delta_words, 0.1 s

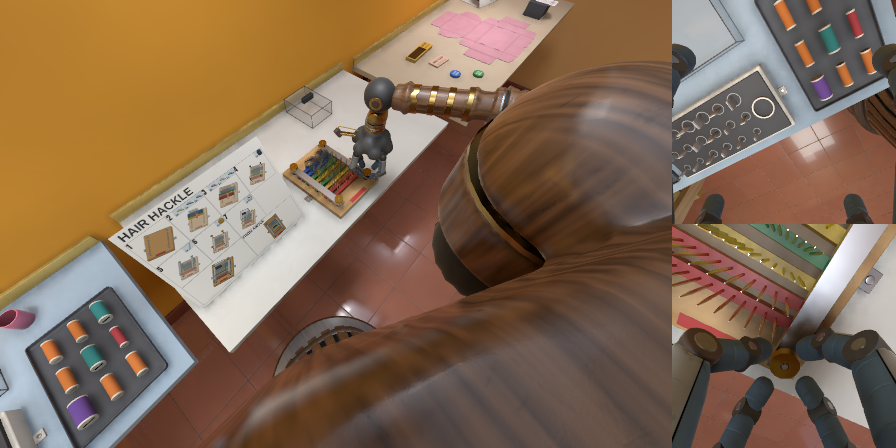R 113 694 604, 0 100 0, 84 0 55, 38, tips 0 -29 179, 29 0 179, 1 29 179, -29 0 178. L -726 430 -99, 0 100 0, 44 0 90, 195, tips 0 110 179, 110 0 179, 0 -110 179, -110 0 179. Base. Camera 766, 0 88 48, 100 0 0

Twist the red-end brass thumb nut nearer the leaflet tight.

R left 4 up 21 near 2 ccw 1t500500500i500500501m500500500r500500500 L right 0 B500500500
